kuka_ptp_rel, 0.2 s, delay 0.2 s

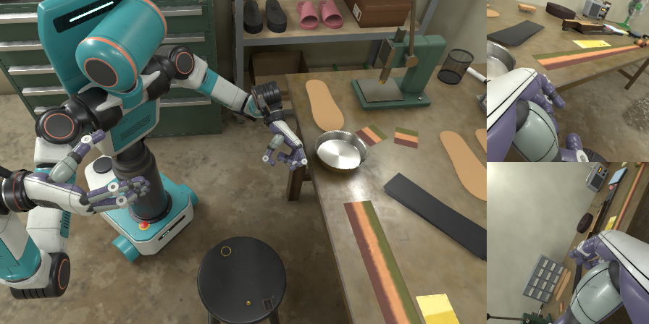R joints 71 41 18 122 92 -85 107, 482 -221 1123, 10 99 9, 98 -8 -19, 93, tips 15 -10 122, 21 103 119, 4 105 123, -13 105 119, -28 101 98. L joints 40 37 -4 134 49 -79 80, 566 144 808, 26 -79 -56, -94 -34 5, 19, tips 16 -21 105, 17 -75 105, 7 -36 87, -9 -31 79, -18 -32 70. Torso joints 130. Camera 854 -354 1536, -41 48 -77, 76 64 0

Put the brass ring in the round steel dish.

R: PTP_REL {A1 -0.12, A2 -0.03, A3 0.04, A4 0.18, A5 -0.06, A6 0.04, A7 0.08}
L: PTP_REL {A1 -1.05, A2 -1.29, A3 -6.87, A4 -0.27, A5 -6.06, A6 0.12, A7 -2.79}
L: GRIP(19.7)
